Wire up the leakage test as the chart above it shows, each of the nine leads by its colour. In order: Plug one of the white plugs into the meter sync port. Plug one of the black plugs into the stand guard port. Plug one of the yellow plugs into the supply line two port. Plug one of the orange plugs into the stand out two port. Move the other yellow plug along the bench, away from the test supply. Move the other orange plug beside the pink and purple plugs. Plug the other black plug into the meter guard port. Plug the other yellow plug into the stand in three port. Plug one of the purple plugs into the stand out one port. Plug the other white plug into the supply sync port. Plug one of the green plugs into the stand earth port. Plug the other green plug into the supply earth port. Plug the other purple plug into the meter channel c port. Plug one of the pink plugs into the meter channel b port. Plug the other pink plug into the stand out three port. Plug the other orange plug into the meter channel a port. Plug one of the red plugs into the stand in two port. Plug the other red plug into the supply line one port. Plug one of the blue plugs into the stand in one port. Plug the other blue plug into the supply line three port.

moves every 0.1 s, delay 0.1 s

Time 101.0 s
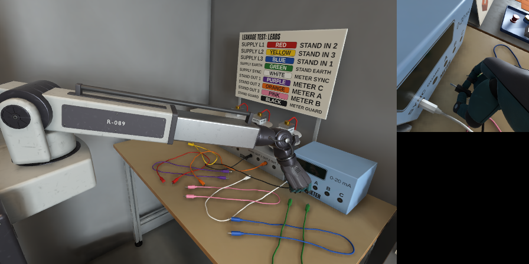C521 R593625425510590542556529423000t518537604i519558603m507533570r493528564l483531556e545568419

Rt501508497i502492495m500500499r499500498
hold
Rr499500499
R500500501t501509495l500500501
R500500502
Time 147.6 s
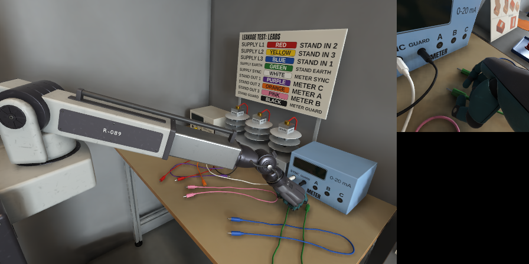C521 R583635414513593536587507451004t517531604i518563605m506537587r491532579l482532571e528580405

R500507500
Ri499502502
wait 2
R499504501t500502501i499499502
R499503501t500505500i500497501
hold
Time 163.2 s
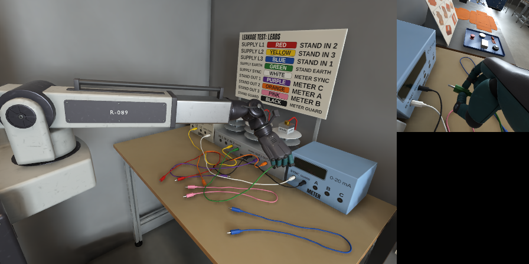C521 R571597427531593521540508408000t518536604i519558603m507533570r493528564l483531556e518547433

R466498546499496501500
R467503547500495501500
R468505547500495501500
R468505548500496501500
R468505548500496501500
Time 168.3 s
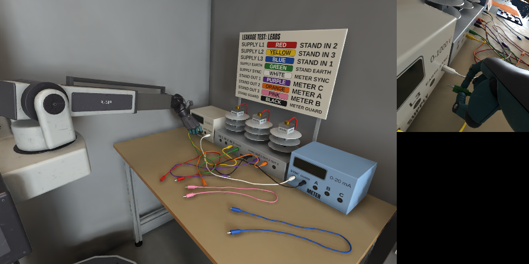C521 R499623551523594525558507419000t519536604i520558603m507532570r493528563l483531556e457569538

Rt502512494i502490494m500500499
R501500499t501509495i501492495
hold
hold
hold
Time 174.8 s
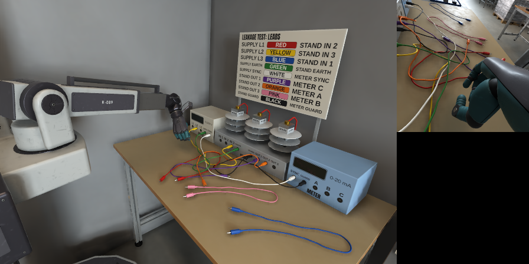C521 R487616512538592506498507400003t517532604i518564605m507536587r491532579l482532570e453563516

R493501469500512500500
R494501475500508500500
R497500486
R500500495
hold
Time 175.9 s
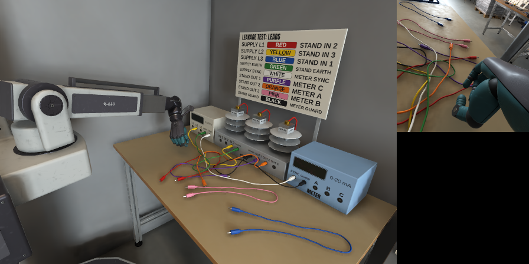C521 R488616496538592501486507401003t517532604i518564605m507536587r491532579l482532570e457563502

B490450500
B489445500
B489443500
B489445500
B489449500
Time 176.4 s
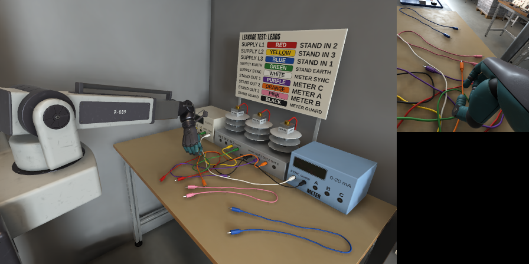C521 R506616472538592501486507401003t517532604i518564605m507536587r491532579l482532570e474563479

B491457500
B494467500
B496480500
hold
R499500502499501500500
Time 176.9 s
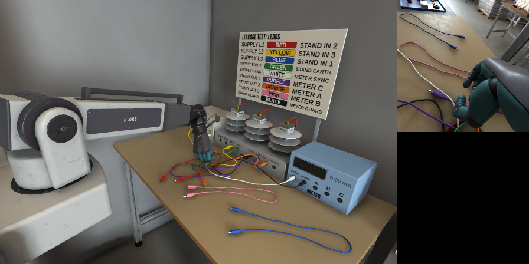C521 R515616460538592502486508401003t517532604i518564605m507536587r491532579l482532570e483563467

hold
R501501500500500500500
hold
hold
hold
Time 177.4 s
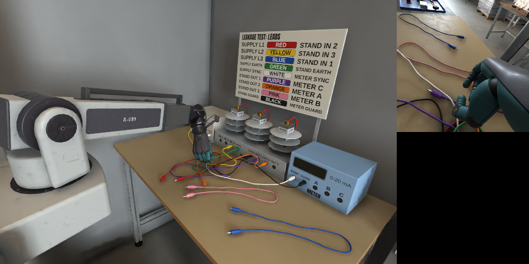C521 R514617460538592501485507401003t517532604i518564605m507536587r491532579l482532570e483564467

R508506498
R516513496500501500500
R524521495500502500500
R528527494500502500500
R523531495500502500500
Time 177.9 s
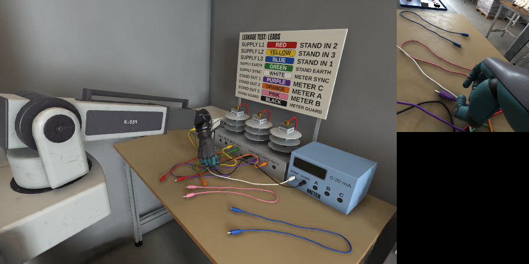C521 R523625458538592500483507402003t517532604i518564605m507536587r491532579l482532570e492571467

R516531496
R508525498
R503518499
R501509500
hold
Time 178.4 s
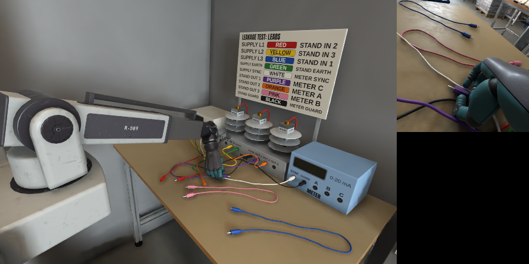C521 R527636457539592499482507402002t517532604i518563603m507536587r491532579l482532570e496580467

R501504501500500501500
hold
Rt500501501i500500502
Rt500505500i500497501
hold
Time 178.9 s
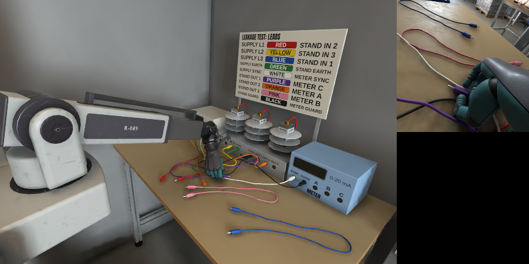C521 R527636457538593499482507402002t518532604i519562603m507536587r491532579l482532570e496580467

R501504500t500501500i500496500
R501504500t500499500i501496500
Rt499500500i500500501
Rt500505498i500497499m500500498r500499497l500500499
Rt500509497i501494497m500498496r501499496l501499497
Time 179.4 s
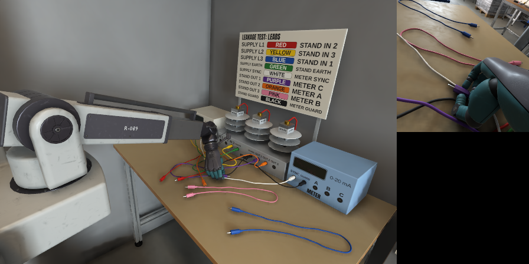C521 R527636457538593500482507402000t518533604i519558603m507536587r491532579l482532570e496580467

Rt500511496i501492496m500498496l502499496
Rt500510496m500498496r500499496l502500496
Rm500498496r500499496l502500496
Rm500499496r500499496l501499496
Ri502491496m500499496r500499496l501499496
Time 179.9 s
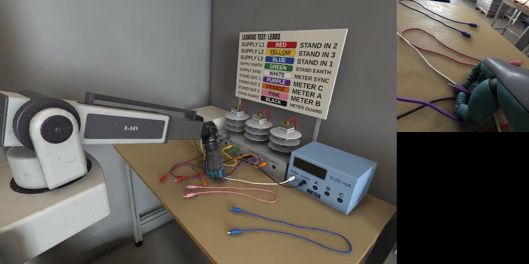C521 R527636457538593499482507402000t518536603i519559603m507533580r492530573l484531563e496580467

R501502500t500511494i502489494m500499496r500499496
R501495500t501517490i503484490m500499496r500499496l500500498
R502486500t501518489i503483489m500499496r500499496l500500498
R504477498t502517490i504484490m500499496r500499496
R507474495t501513493i502488493m500500496r500500496l500501498
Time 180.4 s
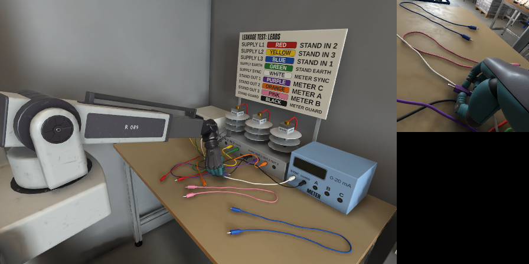C521 R528630457538593500482507402000t518536604i519558603m507532574r492528568l484530559e496576466

R510477493t501509495i502492495m500500497r500500496
R510481493i502491495m500501498r500500496l500501499
R506489496m500501498
R503496498
hold
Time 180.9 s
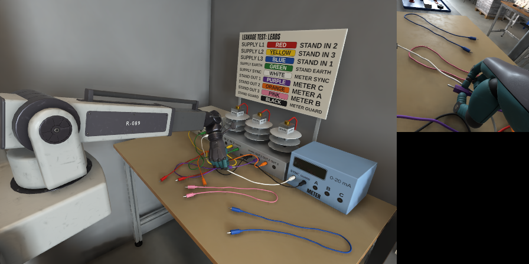C521 R531622454538593500482507402000t517536604i520558604m507533570r492528564l483531556e499569464

hold
R508500494
R517500487500499500500
R527499479500497500500
R535498473500495500500
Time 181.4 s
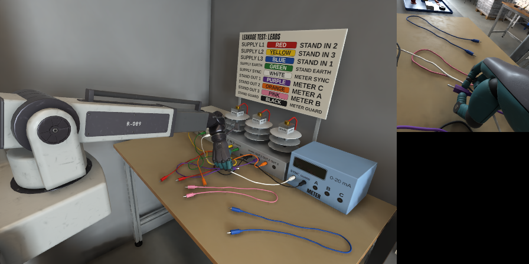C521 R538622449538593500484507402000t517536604i520558604m507533570r492528564l483531556e504568459

R540498468501491500500t501510494i501490494
R543498465501487500500t502512493i502488492
R544497464501485500500t502514492i503487491
R545497464501484500500t502516490i503485490
R545497464501484500500t502518489i504484489
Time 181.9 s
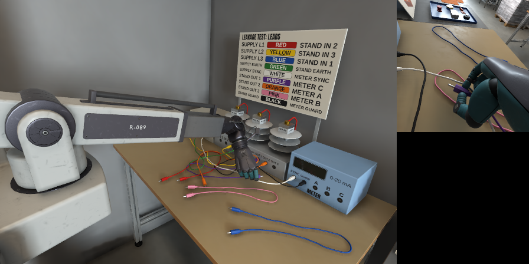C521 R561621432535593511506509401000t518536604i519558604m507533570r492528564l483531556e519567439

R545498464501484500500t502519487i504482487
R544498464501484500500
R545497464501484500500
R545497463501484500500i504483487
R546497463501484500500
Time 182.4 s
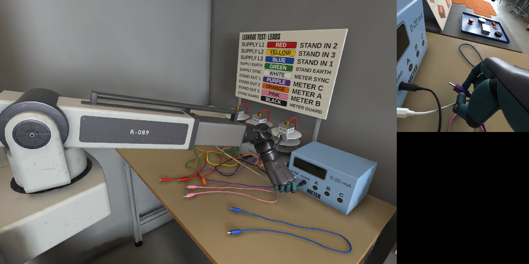C521 R582620415529593521532511406000t519536604i519557604m507533570r492528564l483531556e532565421

R546497464501484500500
R545499466501484500500
R544504472500487500500
R541510481500490500500
R531514493
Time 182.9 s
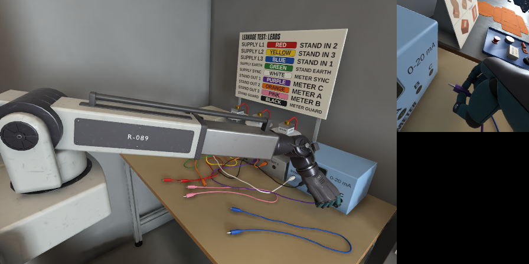C521 R608622397520594530557514419000t518536604i519557604m507533570r492528564l483531556e556566397

R519515503500498499500
R509510505
Rt501516491i503486491
R500500501500500500500t500511494i502490494m500500499r500500498l501500500
Rt501509495i502492495
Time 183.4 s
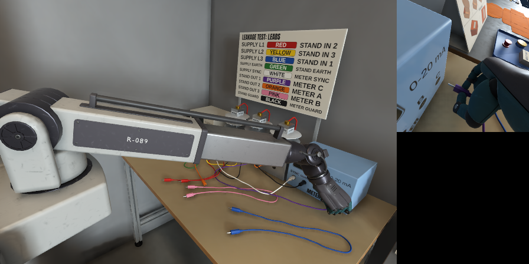C521 R613626398520593530558513420000t518536604i519558604m507533570r492528564l483531556e560570398

Rt501510494i502491494
Rl500500501
hold
hold
hold
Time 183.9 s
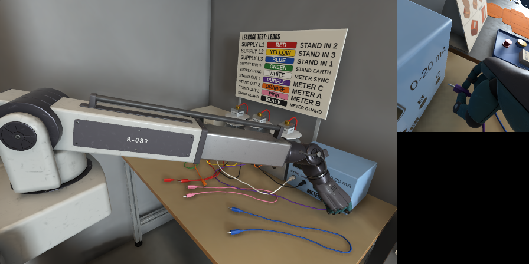C521 R613626398519593530558514420000t518536604i519558604m507532569r492528564l483531556e560570398

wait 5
R501500501500499500500
R502500502501498499500
R503501502501498499500
R504501503501498499500
R504501503501498499500
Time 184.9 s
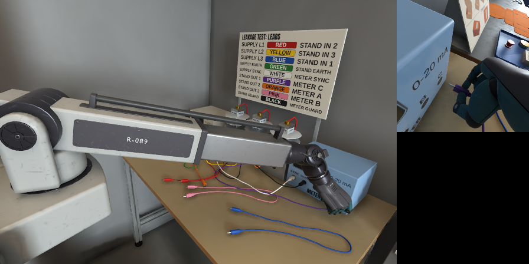C521 R613626399520593531560514421000t518536604i519558604m507532569r492528564l483531556e560571397

R504501503
R504501503
R504500504
R504500503
R505500503
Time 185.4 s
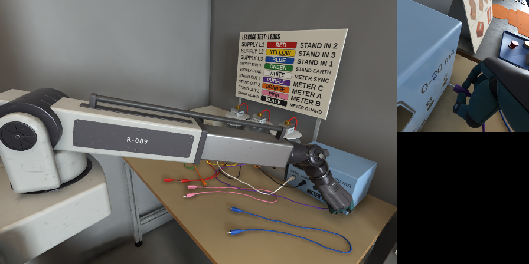C521 R615626401520592532562514422000t518536604i519558604m507532569r492528564l483531556e562571398

R505500504
R504500504
R504500503
R505500504t500509495m500500501
R505500504t501511494i503489493r499501499
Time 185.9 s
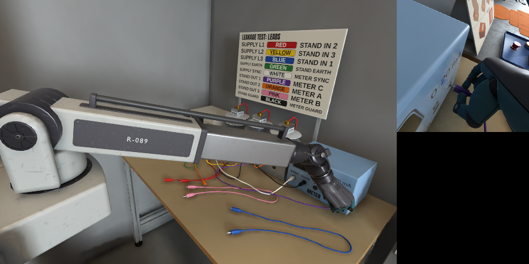C521 R618627402520592532561514422000t517536604i519558604m507532569r492528564l483531556e565571399

Rt502513493i503487491
Rt502515492i501485490
Rt503517490i500485489
Rt503518489i503483488
Rt504521486i504481486
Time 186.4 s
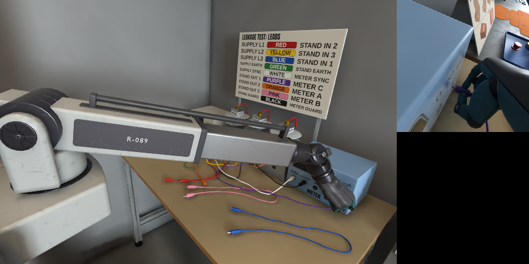C521 R618626403520592533561514422000t516536604i519558603m507532570r492529564l483531556e565571400

R502500503t504522485i504481485
R504500505500502500500i505481485
R506500507500503500500t505522485
R506501508499503500500
R507501508499503500500
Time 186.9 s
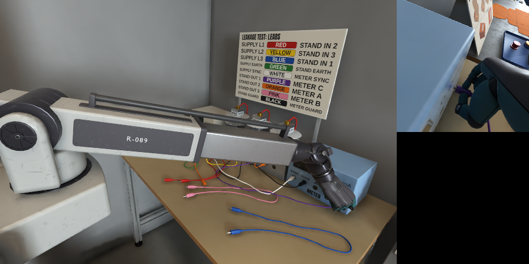C521 R619626403521592532559514420000t515537604i519557603m507532570r492529564l483531556e566571401

R507501509500503500500
R505501507500502500500
hold
R502501504499497500500
R500500501499495500500
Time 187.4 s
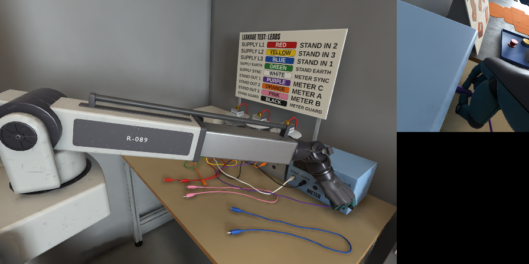C521 R620626404523592531556514418000t515537604i519558603m507532570r492529564l483531556e567572403

R499500500500495501500
R499500500500496501500
R499500500500497500500
hold
hold
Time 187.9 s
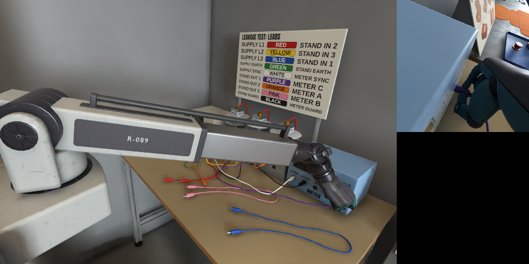C521 R620626404521592533561514422000t517536604i519557603m507532570r492529564l483531556e566571401

Rt503518488i504484489r500500499
R500500501499501500500t501508496i501494497
Rt500499500i500501500r499500500
R500500501500500500500r499500500
Rt500499500r500500499
R499498500t500499500i500500499r500500499
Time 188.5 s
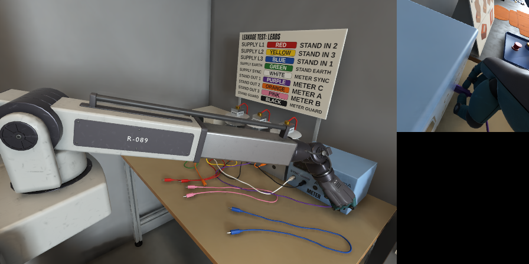C521 R620626404521592532561514422000t517535605i519560603m507532570r492529564l483531556e566571401

R497489498t500497500i499502500
R492479495501499500500t500496501i499503500
R477476492501496500500t500498499m500500503r500500503l500500502
R463479493500493500500t501500499i500502501m500501507l500500505
R453486508499485500500m500501506r500501509l500500509
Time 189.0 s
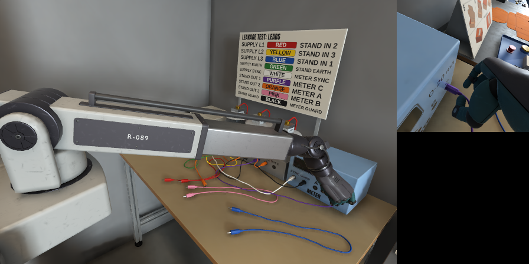C521 R610617401519592534565514425001t517532604i518563604m507532573r492529566l482531558e556563397

R447495526499477500500m499503510l500500505
R446500537500472499500m499502506l500501508
R447501540500470499500m500502505r499502505
R448500540500469500500m500501503r500501503l500501506
R448501541500468500500m500501503r500501502l500501502
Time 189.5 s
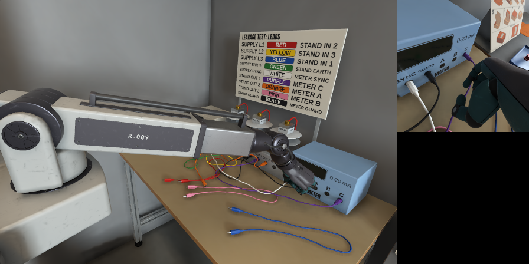C521 R581616418502593538593512465003t517532604i519564604m506535583r491531577l482532569e530561399

R448501541500468500500m500501503r500501501l500501502
R448501541501468500500
R448500541501468500500m500501502
R448500542501468500500
R448501542501468500500
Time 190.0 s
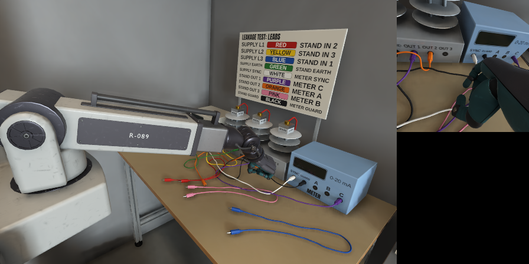C521 R551616439482593533597511522003t517532604i519564604m506536586r492532578l482532570e512561404

R448501542501468500500
R447501542501468501500
R447501542502468501500
R448501542502468501500
R448501542501469501500
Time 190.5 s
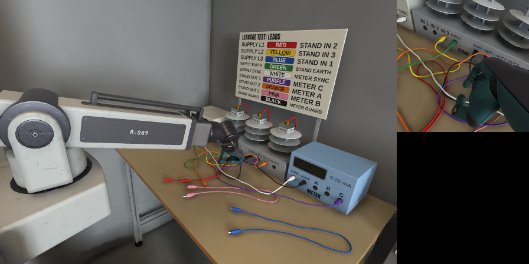C521 R522616461468593519569509572003t517532604i519564604m506537586r492532578l482532570e501561416

R447501543501468501500
R448500543502468501500
R448500543502468501500
R448501542501469501500
R450501540501470501500
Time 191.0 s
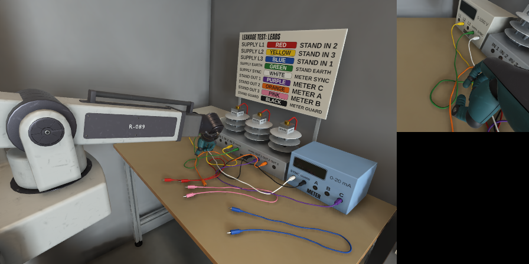C521 R493616482463593499518508598003t517532604i519564604m506537586r492532578l482532570e493562438

R455501536501473501500
R466500528501480501500
R476500520501487502500
R488500511501493502500
R497500504500498501500
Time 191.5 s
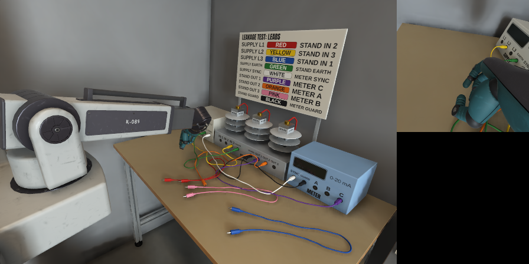C521 R477616494464593488485507599003t517532604i519564604m506537586r492532578l482532570e487563454

R501500500
hold
B500499500
B498495500
B494487500
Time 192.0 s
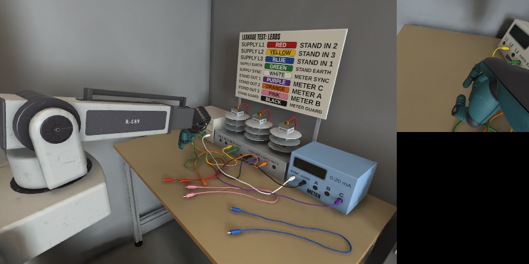C521 R477616494464592488485507599003t517532604i519564604m506537586r492532578l482532570e488563453

B490477500
B486468500
B483461500
B480455501
B478450501
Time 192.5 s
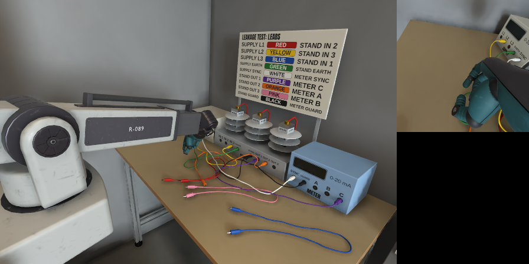C521 R485616476464592488485507599003t517532604i519564604m506537586r492532578l482532570e496563435

B476446500
B476445500
B476446501
B477448501
B479451500
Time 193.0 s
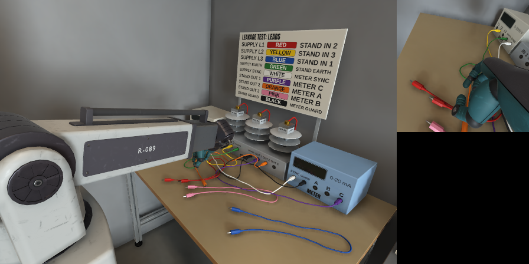C521 R497616447464592488485507599003t517532604i519564604m506537586r492532578l482532570e508563407

B481457500
B484465501
B488473501
B492481500
hold
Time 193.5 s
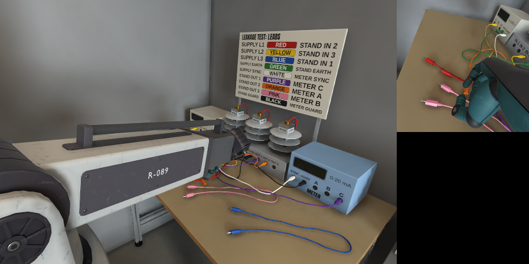C521 R505616429464592488485507599003t517532604i519564604m506537586r492532578l482532570e516563390

hold
hold
hold
hold
R494506497500498500500
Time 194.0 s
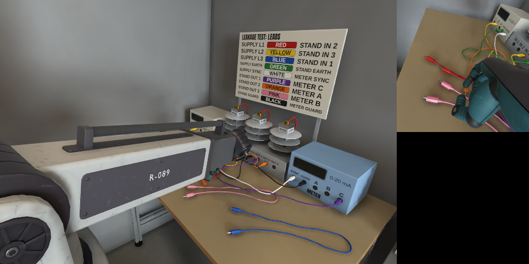C521 R505616429464592488485507599003t517532604i519564604m506537586r492532578l482532570e516563389

R485514495500496500500
R478522492500494500500
R474527491500493500500
R478531492500494500500
R485532494
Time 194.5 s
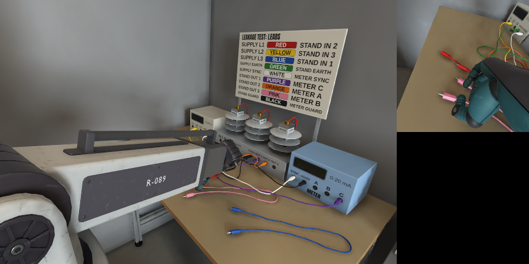C521 R493628425466593484475507597003t517532604i519564604m506537586r492532578l482532570e508573388

R493527497500499501500
R498519499
R501509500
hold
R501503500i499501502
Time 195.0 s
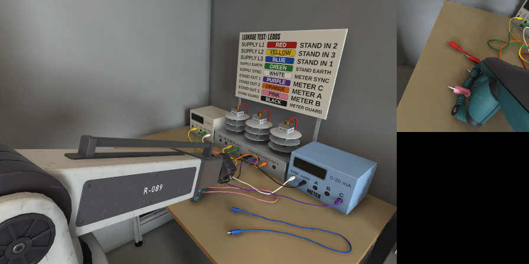C521 R491636424465592484474506596002t518532604i519562603m506537586r492532578l482532570e507579388

hold
Rt500502500i499500502
Rt500505500i500497501
hold
Ri500497501
Rt500501499i500500501r500499499
Rt500504497i501496498m500498497r500499496l501499498
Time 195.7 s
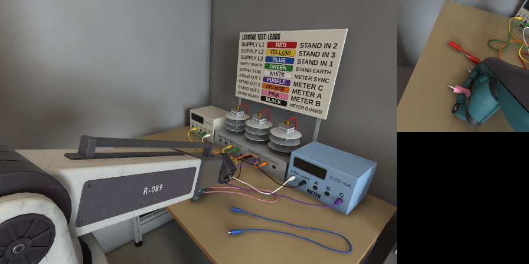C521 R491636424465592484474507596000t518535604i519560603m506537586r492532578l482532570e507579388

Rt500508496i501493497m500498496l501499496
Rt500508496i501493497m500498496r500499496l502499496
Rt500509496i501492497m500498496r500499496l502500496
Rm500498496r500499496l502500496
Rm500499496r500499496l501499496
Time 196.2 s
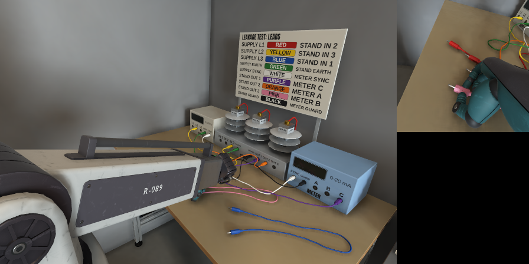C521 R491636424465592484474507596000t518536603i519559602m507534581r492530573l483531564e507580388

Rt500509496m500499496r500499496l500499496
Rm500499496r500499496l500499496
R502501500t500511494i502490495m500499496r500499496l500500498
R509498503t501517490i503485491m500499496r500499496l500501498
R518492506500501500500t501518489i503484490m500500496r500500496
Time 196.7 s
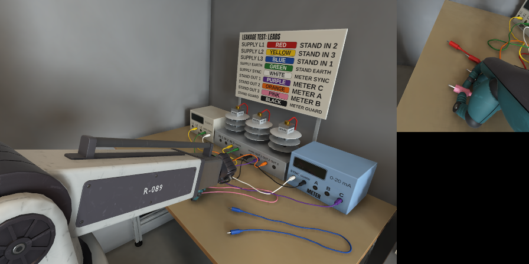C521 R492636424465592484474507596000t518536603i519559603m507532575r492529568l483530559e508579388

R522480505500504501500t502517489m500500497r500500496l500501499
R522471503500509500500t502513493i502489494m500500497r500500496l501500499
R521467499500517500500t501509495i500493497m500500497
R522469496500524500500t501511493i501491495
R527476493500527500500t501513492i502489493
